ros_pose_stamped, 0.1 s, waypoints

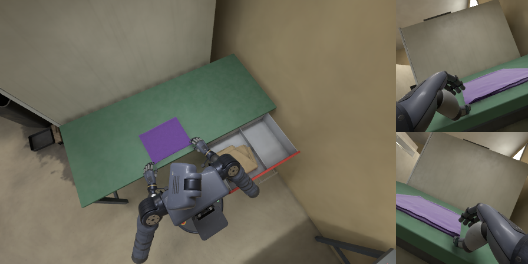R 377 -171 859, 66 34 -67, 70 3 71, 37, tips 15 21 124, 21 72 125, 4 73 125, -13 73 122, -28 75 110. L 365 152 862, 65 -40 -64, -71 -3 -70, 36, tips 15 -22 124, 21 -73 125, 4 -73 125, -12 -73 122, -28 -75 110. Base. Camera -20 26 2183, 33 -20 -92, -50 -87 1
right_pose: {position: {x: 0.3767, y: -0.1713, z: 0.8594}, orientation: {x: 0.589, y: 0.699, z: 0.374, w: 0.159}}
right_gripper: {position: 0.0369}
right_thumb: {thumb_x: 0.0149, thumb_y: 0.0207, thumb_z: 0.1245}
right_index: {index_x: 0.0211, index_y: 0.0725, index_z: 0.1253}
right_middle: {middle_x: 0.0037, middle_y: 0.0727, middle_z: 0.1253}
right_ring: {ring_x: -0.0127, ring_y: 0.0732, ring_z: 0.1217}
right_little: {little_x: -0.0277, little_y: 0.0753, little_z: 0.1096}
left_pose: {position: {x: 0.3654, y: 0.1518, z: 0.8621}, orientation: {x: -0.592, y: 0.686, z: -0.403, w: 0.128}}
left_gripper: {position: 0.0361}
left_thumb: {thumb_x: 0.0151, thumb_y: -0.0215, thumb_z: 0.1243}
left_index: {index_x: 0.0211, index_y: -0.0726, index_z: 0.1253}
left_middle: {middle_x: 0.0040, middle_y: -0.0726, middle_z: 0.1250}
left_ring: {ring_x: -0.0123, ring_y: -0.0728, ring_z: 0.1216}
left_little: {little_x: -0.0279, little_y: -0.0749, little_z: 0.1095}
base: {forward: 0.0000, left: 0.0000, turn_left: 0.000}

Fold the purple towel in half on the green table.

right_pose: {position: {x: 0.3658, y: -0.1729, z: 0.8704}, orientation: {x: 0.587, y: 0.698, z: 0.377, w: 0.162}}
right_gripper: {position: 0.0445}
right_thumb: {thumb_x: 0.0149, thumb_y: 0.0167, thumb_z: 0.1245}
right_index: {index_x: 0.0211, index_y: 0.0775, index_z: 0.1253}
right_middle: {middle_x: 0.0037, middle_y: 0.0777, middle_z: 0.1253}
right_ring: {ring_x: -0.0127, ring_y: 0.0781, ring_z: 0.1217}
right_little: {little_x: -0.0277, little_y: 0.0793, little_z: 0.1096}
left_pose: {position: {x: 0.3543, y: 0.1543, z: 0.8730}, orientation: {x: -0.590, y: 0.686, z: -0.405, w: 0.131}}
left_gripper: {position: 0.0447}
left_thumb: {thumb_x: 0.0151, thumb_y: -0.0165, thumb_z: 0.1243}
left_index: {index_x: 0.0211, index_y: -0.0776, index_z: 0.1253}
left_middle: {middle_x: 0.0040, middle_y: -0.0776, middle_z: 0.1250}
left_ring: {ring_x: -0.0123, ring_y: -0.0778, ring_z: 0.1216}
left_little: {little_x: -0.0279, little_y: -0.0799, little_z: 0.1095}
base: {forward: 0.0002, left: 0.0000, turn_left: -0.001}
